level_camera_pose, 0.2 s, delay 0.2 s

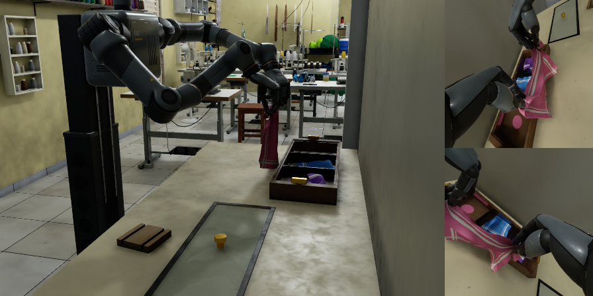R 161 258 1471, -1 100 0, 98 1 -21, 0, tips 17 42 124, 24 56 124, 6 54 125, -13 49 121. L 207 265 1640, 0 100 1, -46 0 89, 0, tips 16 -38 125, 24 -52 125, 6 -50 126, -13 -48 121. Base. Camera 501, 0 26 97, 100 1 0
R540564618499600500598501479000t500500500i500500500m500500500r500500500 L552566660500600501454500589000t500500500i500500500m500500500r500500500 B500500500

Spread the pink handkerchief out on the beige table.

R543561622500600501597500477000t503520492i499491497m500492496r500500499 L556563664500600502458498591000t503477491i499513495m500507496
